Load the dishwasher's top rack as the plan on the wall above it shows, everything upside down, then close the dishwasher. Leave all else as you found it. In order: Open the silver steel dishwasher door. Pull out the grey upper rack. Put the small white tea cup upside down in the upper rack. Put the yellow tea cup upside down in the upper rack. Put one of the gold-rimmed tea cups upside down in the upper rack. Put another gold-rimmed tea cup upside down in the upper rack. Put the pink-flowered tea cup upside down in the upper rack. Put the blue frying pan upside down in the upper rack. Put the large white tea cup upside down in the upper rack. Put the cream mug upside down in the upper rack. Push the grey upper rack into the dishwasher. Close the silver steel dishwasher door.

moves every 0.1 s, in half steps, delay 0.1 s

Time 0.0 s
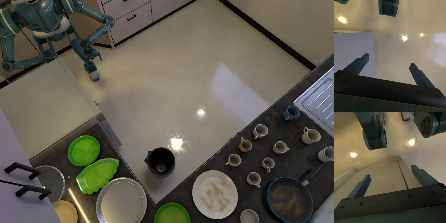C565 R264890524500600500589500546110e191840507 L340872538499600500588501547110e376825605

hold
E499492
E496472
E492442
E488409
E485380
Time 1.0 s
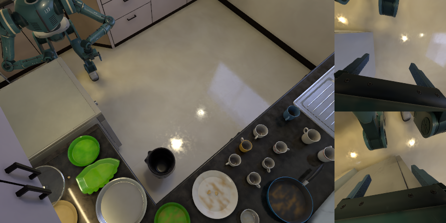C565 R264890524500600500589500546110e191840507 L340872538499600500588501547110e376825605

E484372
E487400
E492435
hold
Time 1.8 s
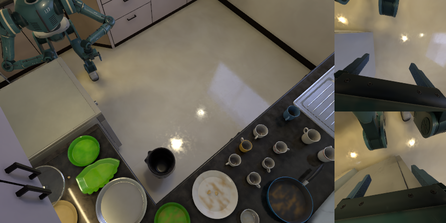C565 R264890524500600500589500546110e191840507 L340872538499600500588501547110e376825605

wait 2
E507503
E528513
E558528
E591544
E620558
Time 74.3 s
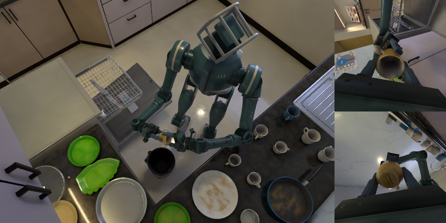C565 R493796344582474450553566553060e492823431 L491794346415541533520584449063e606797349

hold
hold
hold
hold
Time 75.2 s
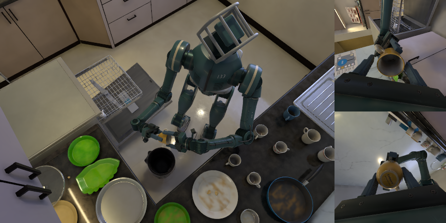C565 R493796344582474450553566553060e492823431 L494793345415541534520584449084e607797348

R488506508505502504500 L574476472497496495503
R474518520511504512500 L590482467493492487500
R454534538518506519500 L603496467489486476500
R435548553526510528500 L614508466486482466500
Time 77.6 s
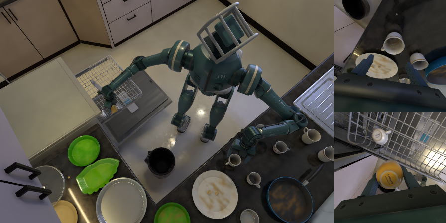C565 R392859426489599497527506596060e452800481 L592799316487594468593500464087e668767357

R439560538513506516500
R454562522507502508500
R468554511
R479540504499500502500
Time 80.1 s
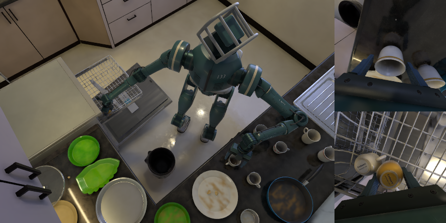C565 R378889433479598506530500595069e451804459 L593820317483594470587500450082e672770363

L500500500500500500460
R500500500 L500498500500500500460
L500500500500500500490
L500500500500500500490
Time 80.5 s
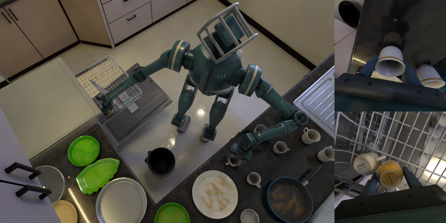C565 R378889433480598506530500595066e451804459 L593820317483594470587500450067e672770363

L500500500500500500490
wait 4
R503488500 L500486500
R506474499 L498468499
R510456500 L498444499
R515438497 L497424500502500501500
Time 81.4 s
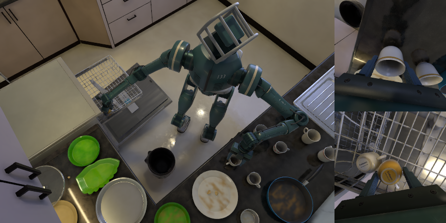C565 R379885433479598506530500595066e451804462 L593815317483594470587500450067e672769362

R522420495 L499414502e494476488
R530412491500498497500 L495416503504498501500
R546414481493494492500e503486551 L483432512512492507500
R563422466487488487522 L470456522523486513500
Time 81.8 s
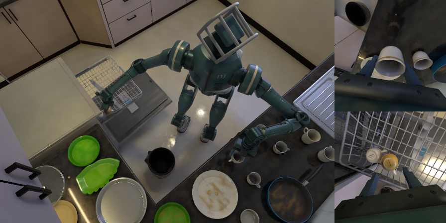C565 R384868431480598505529501596066e450801475 L592798318482594472587502451067e670765360

R582436453481480482500 L457480532532478521500
R596446444475474477500 L446494539541472525500
R602452441473472473500 L442502543544472528500
R604454437471470472500 L441504545544472528500
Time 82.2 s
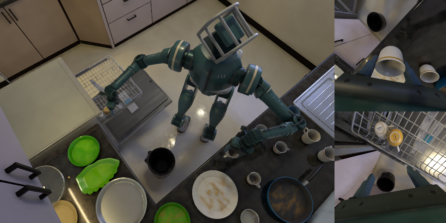C565 R402855421493599488515513598088e453800484 L582794325471595493592526470067e665767355

R605454436469470472500e522522502 L439502544544470528500
R607452437469470472500e522526495 L439500544544470528500
R607450437470468471500e520526488 L441500542544472528500
R606450439470468471500 L441500542544472528500
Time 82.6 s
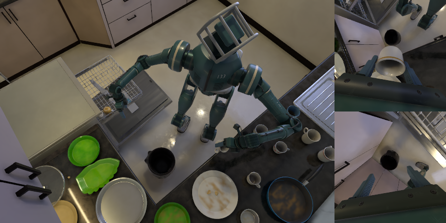C565 R424845408516594469498532595088e457803486 L570794334452586515587549502067e662771354

R606448439469470472500 L440498539544470528500
R607448440469470472500 L440498539544470528500
R607448440469470472500 L440498539544472528500
R603448442470470473500 L442496538544472528500
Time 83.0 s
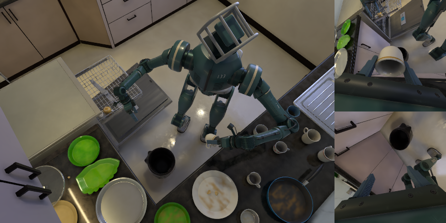C565 R449833393545577455486556582088e461810480 L555794344429564529570558542067e662779356

R602446443470470473500 L443496536543472527500
R604444445470470473500e524532448 L444496535543472527500
R605446446469470472500e528534440 L449496531540474524500
R604446447470470473500e529530439 L460498524531478519500
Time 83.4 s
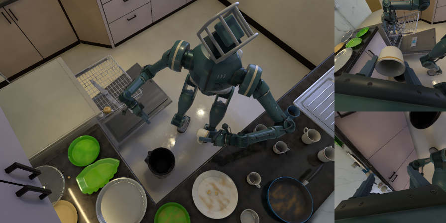C565 R469823383566559453482573566088e464814473 L545793351415542530550552569067e661784359

R601446448470470473500 L473498517520486513500
R601444448470470473500 L487498510509494508500
R603446449470470473500 L495500503503498503500
R600446452470470473500 L500500500
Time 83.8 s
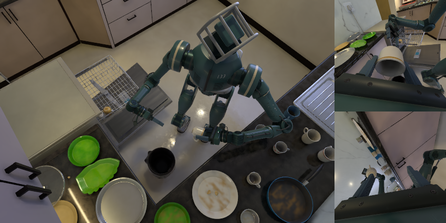C565 R490811371585534460486588545088e471820459 L540793354409532527539546579067e661789361

R597446452470470473500
R596446451472472475500
R593448454473474476500
R585452461475474477500
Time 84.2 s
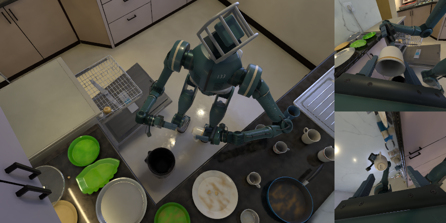C565 R512800361596509475496597522088e480823442 L540793354409532527539546579067e661789361

R562466470481480482500
R540478479487488487500
R520490491
R507496498
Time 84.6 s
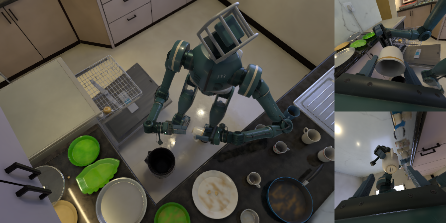C565 R524793355599495487506599510088e488822430 L540793353409532527539546579067e661789361

R500500500500500500500
hold
hold
R512500502
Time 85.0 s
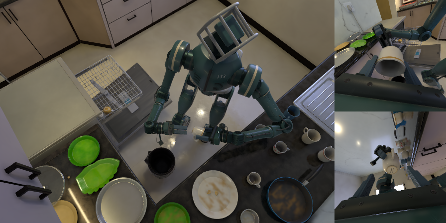C565 R524793355599495488506599510088e488821429 L540793353409532527539546579067e661789361

R526500500
R544500499
R555500498
R557500497
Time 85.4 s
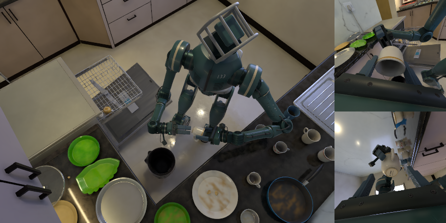C565 R532793355599495488506599510088e493823429 L540793353409532527539546579067e661789361

R552498496
R539498496
R528498497
R514500498
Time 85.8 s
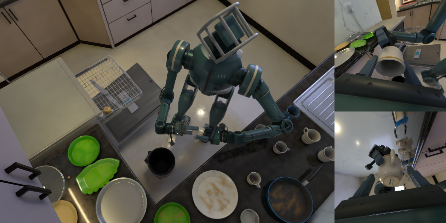C565 R541793354599495488506599510088e497823429 L540793353409532527539546579067e661789361

hold
R500500500
R500500500500500500460
R500500500500500500460
R500500500500500500460
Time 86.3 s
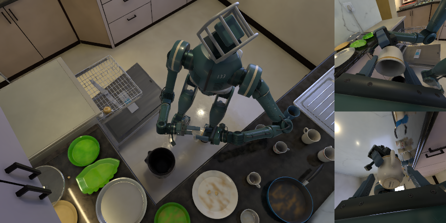C565 R542793354599495487506599510084e497824429 L540793353409532527539546579067e661789361

R500500500500500500460
R500500500500500500460
R500498500500500500460
R500498500500500500490
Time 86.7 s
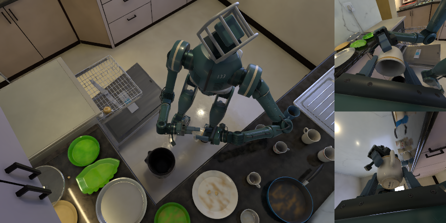C565 R542793354599495487506599510063e497824429 L540793353409532527539546579067e661789361

R500500500498500499490
R500500500498500499490
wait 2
L500500500502500501500
hold
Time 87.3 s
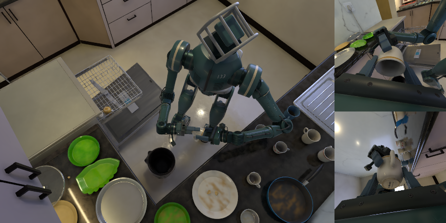C565 R542793354599495488506599509062e497824429 L540793353409532527539546579067e661789361

hold
hold
L500500500500500500521
hold
hold
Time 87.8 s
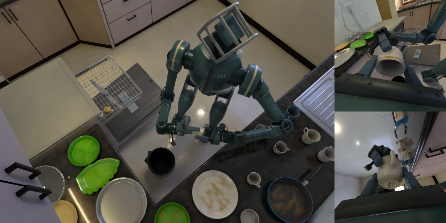C565 R542793354599495487506599509062e497824429 L540793353409532527539546579078e661789361

hold
hold
hold
L507500498
L516500493
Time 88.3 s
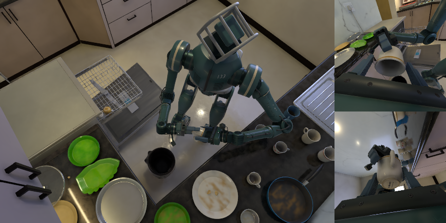C565 R542793354599495487506599509062e497824429 L540793353409531527539546579088e661789361

L537500483
R497500500502502501500 L558500472498500499500
R487504507506506499500 L571500462492504494500
R471514517512512497500 L576502453486508486500
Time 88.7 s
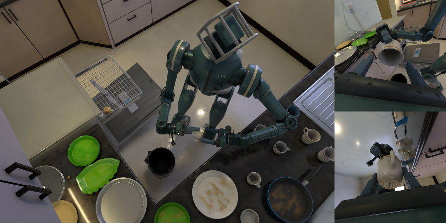C565 R542793354599495486506599510062e497824429 L549793349409532527540547579088e666786364

R449524528521520496500 L577506446476514478500
R425534540529528495500 L576510441465520470500
R410542548536532493500e489520604 L576510438459522465500
R403546553537536492500e492514609 L577510436456524462500
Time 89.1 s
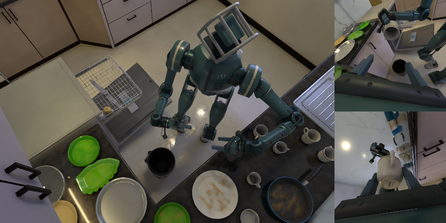C565 R529799361595497469512596526062e495827442 L565794337420553528557553563088e671778365

R405546554539536493500e493506607 L577512436456524462500
R402546555539536493500 L577512433457522461500
R401548554539536493500 L579510430457522461500
R401550554539536493500 L579508430457524461500
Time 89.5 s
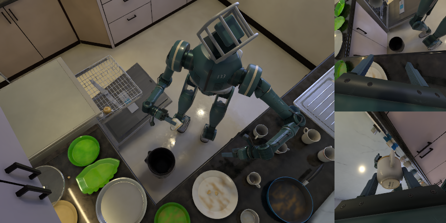C565 R508809373583504445526584547062e493829465 L582797324442579518579550535088e670773361

R401550556539536493500 L579508430454524461500
R400550558538538494500 L578508429454524461500
R398552557539538496500e501478565 L579506427456522459500
R398552557541538494500 L579502427457522461500
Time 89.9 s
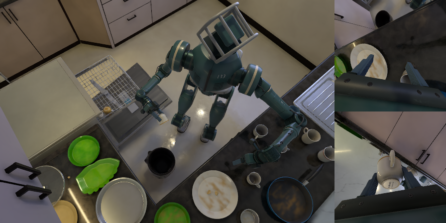C565 R487819385566520427544568559062e492825483 L598798309467594498594533506088e669769359

R400552558539536493500 L576502431458522463500
R398554559539536493500 L570500435461520466500
R397554561539538493500 L554500449469516472500
R397554564541538494500 L535500466478510482500
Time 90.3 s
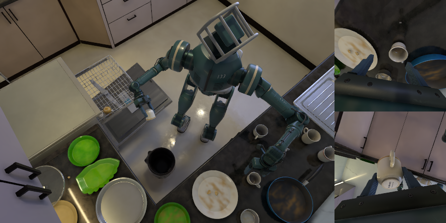C565 R465830398547539421564547561062e490819495 L613799295489596473599507485088e671767361

R397554564541538494500 L517500483489506491500
R397554564541538494500 L505500494495502496500
R399554565539538493500
R399554568539538493500 L500500500
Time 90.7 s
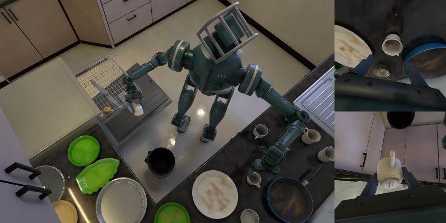C565 R443841412527560425581527551062e486814501 L617799292493594467598500481088e672766362

R401552569541536494500
R401550569541536494500
R400550571541538494500
R400550571539538496500
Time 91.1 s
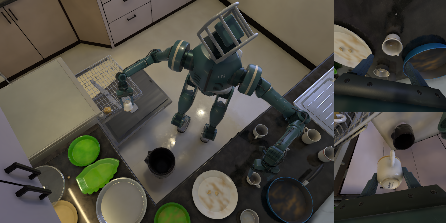C565 R422852427512579440594510533062e478808503 L617799292493594466598500482088e672766362

R405550567539536496500
R409552565537532496500
R421554554529526495500
R437558540520518498500
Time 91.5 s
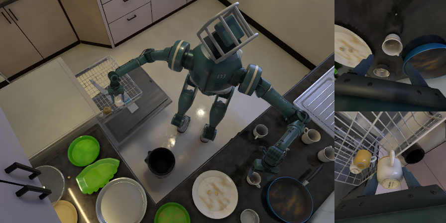C565 R402863441503592461600501510062e467803500 L617799292493594466598500482088e672766362

R457552525511510499500
R476538511504504501500
R489522504
R497510500
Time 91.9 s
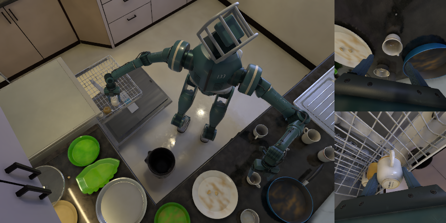C565 R394872446501595468600500503062e460803493 L617799292494594466598500482088e672766362

hold
hold
hold
R500506497 L500512500
R499514494 L501526498500498500500
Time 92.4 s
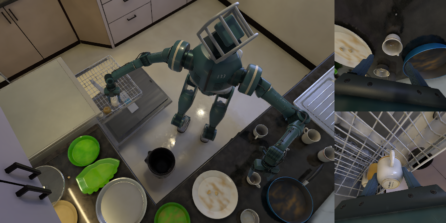C565 R394873446501595468600500503062e460803492 L617799292493594466598500482088e672766362

R499528489 L501544496500496500500
R499540489 L501556496500494500500
R498548493 L500560497
R500548497 L500556497e502506504
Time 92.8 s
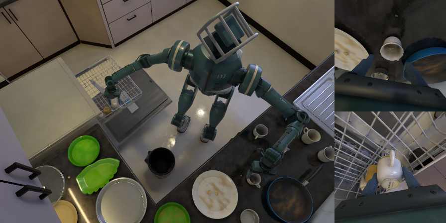C565 R394879444501595468600500503062e460805488 L617807291494594467599500484088e672768362

R500538500 L501548498
R500528500 L501540498498500499500
R500518500 L500528500
R500512500 L499518502
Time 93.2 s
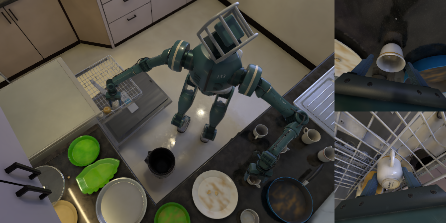C565 R394887444501595467600500503062e459807483 L617818290495594466599500485088e672769363

hold
hold
hold
R500502503501500498510 L500498500500500500460
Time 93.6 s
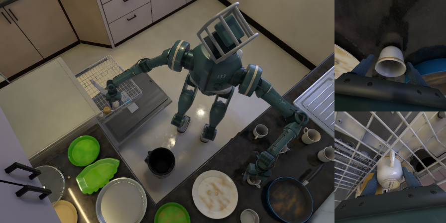C565 R394889444501595467600500503062e459807482 L617820291495594466599500485088e672770363

R500502503501500498506 L500500500500500500460
L500500500500500500460
L500500500500500500460
L500500500500500500460
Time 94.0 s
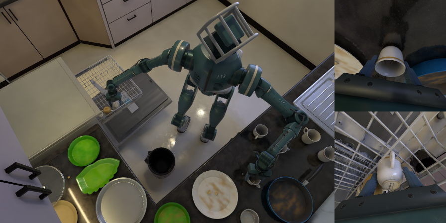C565 R394889444502595468600499503068e459807481 L617820291495594466599500485067e672770363

L500500500500500500490
L500500500500500500490
L500500500500500500490
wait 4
R500488503 L500486500
R499474507 L498468499
R502454514 L498442499
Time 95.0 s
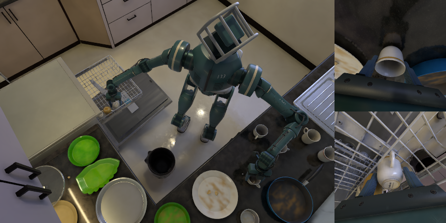C565 R394888444502595468600499503068e459807482 L617819291495594466599500485066e672770363

R503438515 L498422499
R512422504497500500500 L497412500502498501500
R523416485496498499520 L488414506503498503500
R541416459489494494500 L463434517507500508500
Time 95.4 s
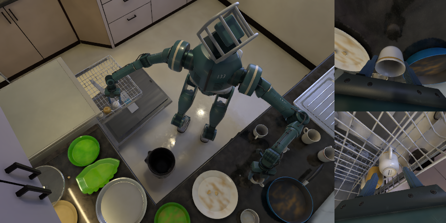C565 R394875446501595467600500503068e461804492 L616804291495594466599500485066e672767362

R557422435479490491500 L435456527512500514500
R571430421468486485500 L409480540515500520500
R579436415461482481500 L390492548518498522500e459516467
R583438410455480479500 L381500553521498525500
